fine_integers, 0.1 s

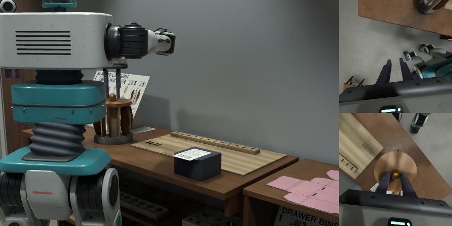R 521 -39 201, -1 0 -100, -6 100 0, 37. L 300 299 309, 0 0 -100, -25 -97 0, 30. Base. Camera -1257 -539 482, 97 14 -19, 14 -99 0
52053,-3888,20057,947,-31350,61,3654,29971,29950,30855,31153,-4038,38,2969,0,0,0

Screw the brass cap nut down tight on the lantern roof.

52057,-3874,20053,8772,-30122,15,3654,29931,29949,30853,31153,-4041,29,2969,-7,0,-1
